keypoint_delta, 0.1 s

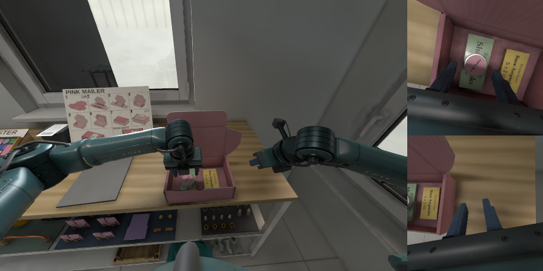R 186 344 333, -20 81 55, 95 1 33, 28. L -63 390 323, -2 96 26, 100 0 9, 63. Base. Camera 1204, 0 58 82, 100 0 0

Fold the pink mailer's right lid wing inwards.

R500500500 L495469494500500500500500500 B500500500
